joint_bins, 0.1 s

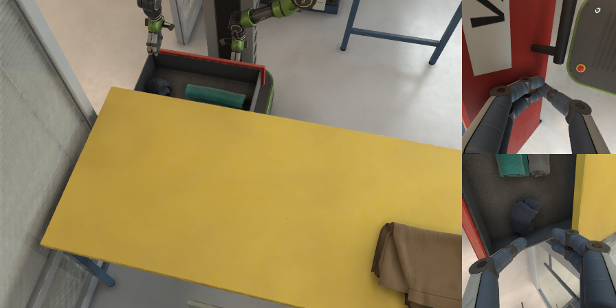R joints 11 -39 123 -2 -93 -10, 258 -245 862, 51 -1 -86, 86 -1 51, 37, tips 0 -27 146, 12 26 146, -12 26 147. L joints -91 -26 83 6 -58 87, 147 80 688, 57 0 -82, -82 1 -57, 0, tips 0 6 145, 12 -1 144, -12 -1 145. Torso joints 738. Base. Camera 1447 408 2328, -46 -13 -88, -22 97 -3

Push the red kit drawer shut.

128 128 128 128 128 128 74 128 128 128 128 128 128 128 128 128 138 129 127 127 127 119 0 128 128 128 128 128 128 128 128 128 128 128 128 128
